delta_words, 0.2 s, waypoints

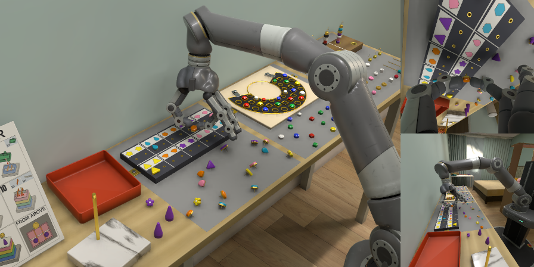R 25 867 1207, -2 96 -27, 96 -6 -27, 12, tips 0 -20 158, 30 113 166, 0 15 161, -30 113 166. Base. Camera 939, 3 59 81, 100 -5 0

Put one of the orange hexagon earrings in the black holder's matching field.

R left 49 down 1 away 11 tipnear 12 cw 48 tipleft 11 close 12t500502499i500501500m500497499r500501500 B500500500
